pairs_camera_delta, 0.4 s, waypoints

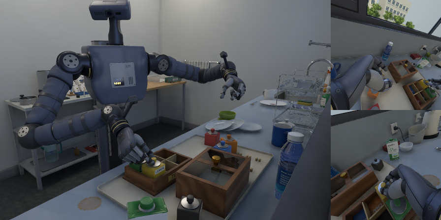R -44 158 714, 76 64 10, -10 27 -96, 6, tips 15 32 124, 16 59 125, 6 45 63, -10 43 56, -22 42 51. L 260 -55 929, -58 71 -41, -71 -18 68, 18, tips 15 -24 125, 15 -70 126, 6 -43 74, -10 -40 66, -21 -39 60. Base. Camera 431, 0 -97 -26

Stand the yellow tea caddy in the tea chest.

R: position x=+0 y=+8 z=+2 rotation rx=-0.1 ry=+0.1 rz=+0.0 grip=-6 thumb thumb_x=+2 thumb_y=+12 thumb_z=-4 index index_x=+2 index_y=-10 index_z=-4 middle middle_x=+0 middle_y=+0 middle_z=+0 ring ring_x=+0 ring_y=+0 ring_z=+0 little little_x=+0 little_y=+0 little_z=+0 | L: position x=+0 y=+0 z=+0 grip=+1 thumb thumb_x=+0 thumb_y=+0 thumb_z=+0 index index_x=+0 index_y=+0 index_z=+0 middle middle_x=-1 middle_y=-1 middle_z=+0 ring ring_x=+0 ring_y=+0 ring_z=+0 little little_x=+1 little_y=+0 little_z=-1 | base forward=+0 left=+0 turn_left=+0.0
